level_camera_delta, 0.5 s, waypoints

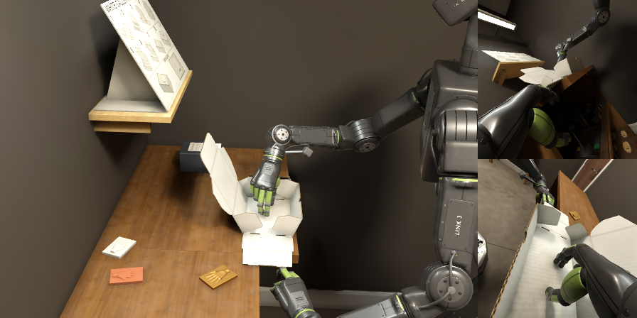R 110 776 1344, -1 100 0, -37 0 -93, 50, tips 15 15 124, 24 81 125, 7 80 125, -10 40 66, -22 39 59. L 144 860 1039, -24 64 73, 20 77 -61, 70, tips 15 -7 125, 23 -92 126, 6 -92 125, -10 -40 66, -22 -39 60. Base. Camera 1593, 1 42 91, 100 -3 0

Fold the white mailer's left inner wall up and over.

R504515504501500499501t500499500i500498500m500501500r500500499l501500499 L497424520496498499479t500492500i500513500m500513500r500500500l500500500 B500500500
